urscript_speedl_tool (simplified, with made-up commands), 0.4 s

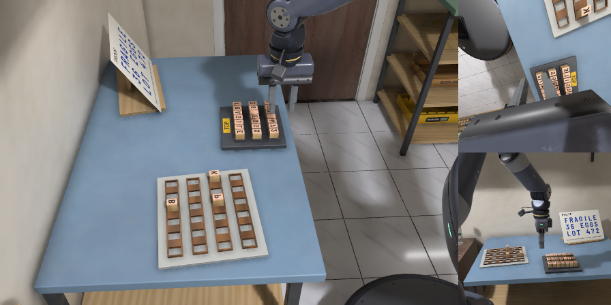R 111 559 776, 0 100 0, -100 0 -4, 31. Camera 698, -1 67 75, 100 1 0

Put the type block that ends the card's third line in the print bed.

speedl(in_tool([0.047, -0.009, -0.028, 0.00, 0.00, 0.00]), a=5)
rq_move(183)
